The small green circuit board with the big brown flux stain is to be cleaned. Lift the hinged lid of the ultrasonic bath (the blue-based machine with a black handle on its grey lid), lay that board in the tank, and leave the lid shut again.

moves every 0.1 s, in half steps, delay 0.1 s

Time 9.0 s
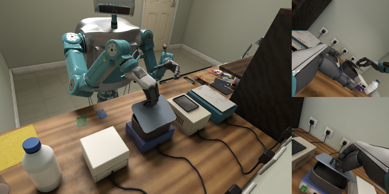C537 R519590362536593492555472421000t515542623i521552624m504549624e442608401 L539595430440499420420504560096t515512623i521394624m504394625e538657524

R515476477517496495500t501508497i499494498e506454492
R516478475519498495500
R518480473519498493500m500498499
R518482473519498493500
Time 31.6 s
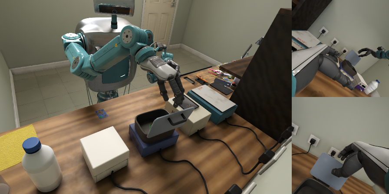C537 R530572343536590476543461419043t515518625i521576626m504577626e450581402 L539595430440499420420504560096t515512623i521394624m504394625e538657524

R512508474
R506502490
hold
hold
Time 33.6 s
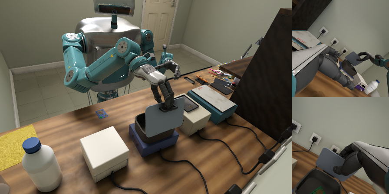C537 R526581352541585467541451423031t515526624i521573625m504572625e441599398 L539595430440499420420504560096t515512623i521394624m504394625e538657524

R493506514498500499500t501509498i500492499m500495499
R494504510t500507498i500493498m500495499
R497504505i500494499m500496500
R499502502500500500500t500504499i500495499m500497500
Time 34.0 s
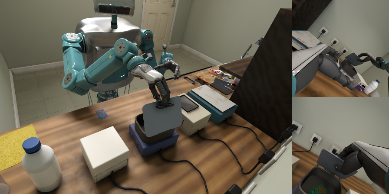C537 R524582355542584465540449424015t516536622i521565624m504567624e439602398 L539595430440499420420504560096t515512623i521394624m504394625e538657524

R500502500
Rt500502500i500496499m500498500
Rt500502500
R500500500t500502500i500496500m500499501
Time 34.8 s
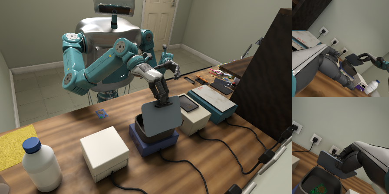C537 R524582355542584465540449424004t516541621i521559624m504561624e439602398 L539595430440499420420504560096t515512623i521394624m504394625e538657524

Rt499490502m500502501
Rt499496500i500501500
Rt500499500
hold
R499494502502498501500
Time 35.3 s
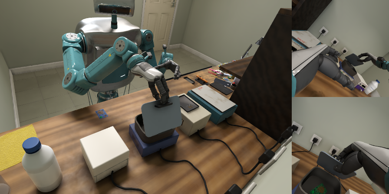C537 R524581355542584465540449424018t515530624i521564626m504563625e439601398 L539595430440499420420504560096t515512623i521394624m504394625e538657524

R496480509509498502500
R498472507518498504500
R503474495524498506500
R507480481531498506500
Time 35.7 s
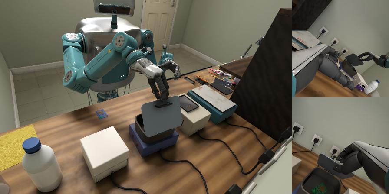C537 R523578357541587471541454421018t515530625i521564626m504563625e440598398 L539595430440499420420504560096t515512623i521394624m504394625e538657524

R512484474535496507500
R513488472533496508500
R513494472531498506500
R512504476526498504500
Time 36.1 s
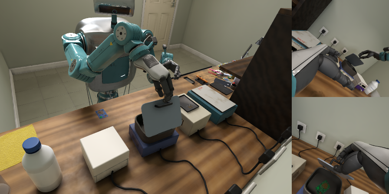C537 R525575353536593494546477414018t515530625i521564626m504563625e447584400 L539595430440499420420504560096t515512623i521394624m504394625e538657524

R511516479519500503500
R509524481513500503500
R507526486
R505522488
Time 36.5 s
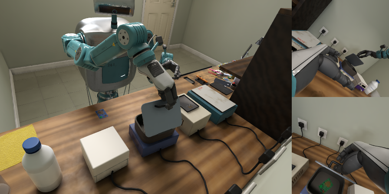C537 R528578349533594510547492412018t515530625i521564626m504563625e452573405 L539595430440499420420504560096t515512623i521394624m504394625e538657524

R505520486500502500500
R506514490t500506500i500494500m500495500
R501508498500500500500
R499502502t500501500i500494500m500495500
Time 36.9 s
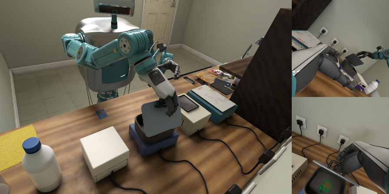C537 R529582346533594510546493412016t515531625i521562626m504562625e454573405 L539595430440499420420504560096t515512623i521394624m504394625e538657524

R497502505i500494500m500495500
R497500505i500494500m500495500
R497500505i500494500m500495500
Rt500501500
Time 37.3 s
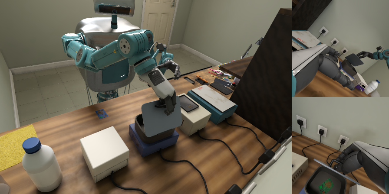C537 R528582347533594510547493412007t515533625i521555626m504556625e453576404 L539595430440499420420504560096t515512623i521394624m504394625e538657524

Rt500506498i500496498m500499499
Rt501511497i499494497m500498498
Rt501512497i499493497m500497499
hold
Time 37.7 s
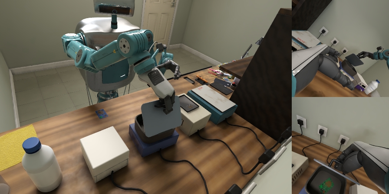C537 R528582348533594510547493412000t515537623i521549625m504552624e453576404 L539595430440499420420504560096t515512623i521394624m504394625e538657524

Rt501507498
R498500501i500493497
R497500505496500501500t501507498i500492497
R493504512492500502500
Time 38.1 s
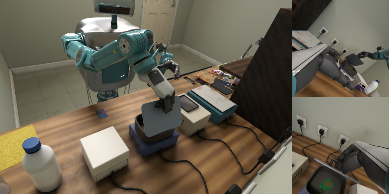C537 R528582348533594510547493412000t515539623i521550625m504550624e452576404 L539595430440499420420504560096t515512623i521394624m504394625e538657524

R489508521488500501500
R486512526486500502500
R485514529484502502500
R485518529484502502500
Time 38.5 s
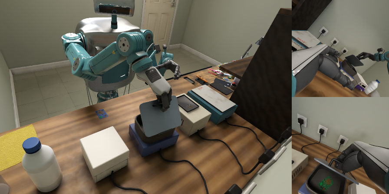C537 R526584351532595502546486412000t515539624i522549625m504550624e449586401 L539595430440499420420504560096t515512623i521394624m504394625e538657524

R487520528484500502500e472542489
R486522526484500502500
R488524526485502500500
R488524524485502500500
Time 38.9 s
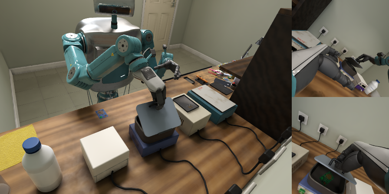C537 R523588356531594490545476414000t516539624i522549625m504550624e443596399 L539595430440499420420504560096t515512623i521394624m504394625e538657524

R489526521485500500500
R491528519485502500500
R492526517487502499500
R493524514489500499500
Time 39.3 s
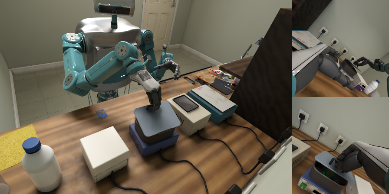C537 R521594360532592479544466417000t515539624i522549625m504550624e439604398 L539595430440499420420504560096t515512623i521394624m504394625e538657524

R495520512491500498500
R496516509493500498500
R498510507496500499500
R497506505498500499500
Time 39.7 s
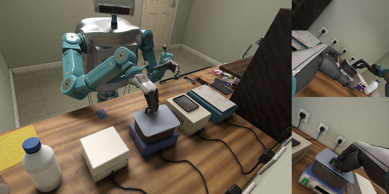C537 R520599362533590472543459419000t515539624i522550625m504550624e435610399 L539595430440499420420504560096t515512623i521394624m504394625e538657524

R499504502498500499500
R499502502
R499502502498500501500
R499502502498500499500
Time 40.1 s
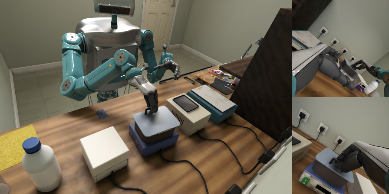C537 R520600362534589470542457420000t515539623i522550625m504550624e434611399 L539595430440499420420504560096t515512623i521394624m504394625e538657524

R499500502498500499500
R499502502498498499500i498491496m500499499
R499502502498498499500
R499504502498500499500t501508498
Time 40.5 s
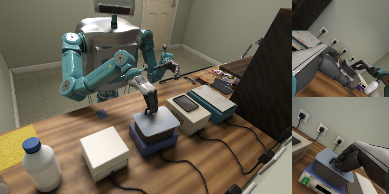C537 R520600363535588468542455421000t515540623i521550625m504550624e434612399 L539595430440499420420504560096t515512623i521394624m504394625e538657524

R499504502498500499500i500492497
R499504502498500499500
R499504502498500499500i499491497
R499504502t500505498i499492497
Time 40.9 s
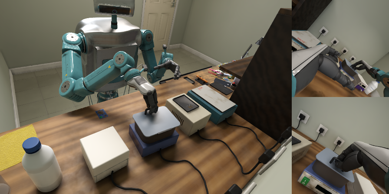C537 R520601363536587467541453422000t515542623i522551626m504549624e433613399 L539595430440499420420504560096t515512623i521394624m504394625e538657524

Rt500502499i499496499
R500504500t500499500i500499500m500501500
R500504500501500502500t500498500i500500499
Rt500497500i500500499m500502500
Rt500497500i500504500m500503500
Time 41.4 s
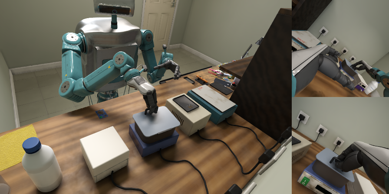C537 R520600363536587466541452422000t515541623i522554627m504550624e433614399 L539595430440499420420504560096t515512623i521394624m504394625e538657524

R500504500t500494501i500506500m500507501
Rt500487501i500508497m500511501
Rt500485501i500512496
R501502498t499484502i500511498m500506501
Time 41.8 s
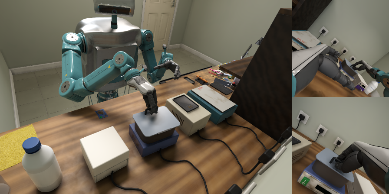C537 R520600363536587466541452422004t516538623i522558627m504557624e433614399 L539595430440499420420504560096t515512623i521394624m504394625e538657524

Rt499484502i500504500
R501504498t498485502
R498498501t498482502i499499500m500503500
R491486506t498483502m500503500
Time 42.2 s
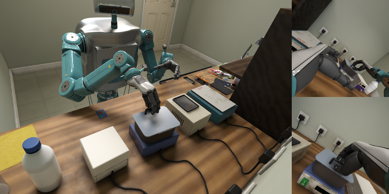C537 R520599363536587466541452422018t516531623i522565625m504563625e433613399 L539595430440499420420504560096t515512623i521394624m504394625e538657524

R484472510t499479501i500506501m500507500
R476462512t500482499i500511500m500512500
R467452517t501492499i500515500m500515500
R457448518t500502500
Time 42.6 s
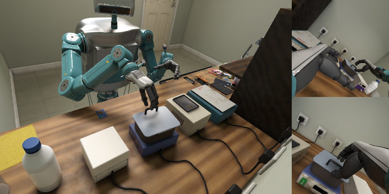C537 R517594365536587466541453422047t515509624i521571625m504571625e433611398 L539595430440499420420504560096t515512623i521394624m504394625e538657524

R448446516t500506501e476470486
R444444517
R448448516
R462462512
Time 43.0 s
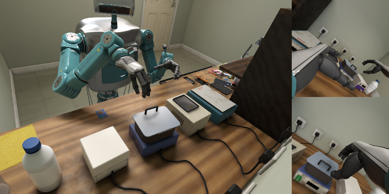C537 R506583369536587466541452422055t515511624i521582625m504582625e428605396 L539594430440499420420504560096t515512623i521394624m504394625e538657524

R477478506
R488488501
hold
hold
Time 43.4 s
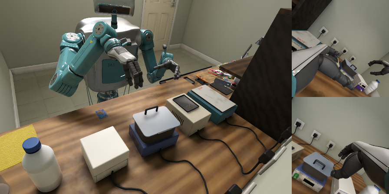C537 R500577370536587466541453422055t515512625i521582625m504582625e426602395 L539595430440499420420504560096t515512623i521394624m504394625e538657524

R502502499
hold
hold
hold
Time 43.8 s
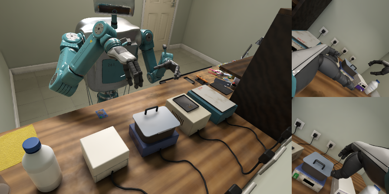C537 R500577370536587466541453422055t515512625i521582625m504582625e427602395 L539595430440499420420504560096t515512623i521394624m504394625e538657524

hold
hold
hold
hold
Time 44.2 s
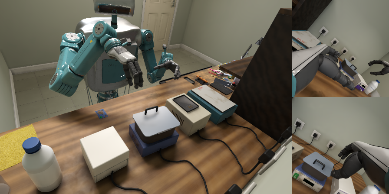C537 R500577370536587466541453422055t515512625i521582625m504582625e427602395 L539595430440499420420504560096t515512623i521394624m504394625e538657524

done
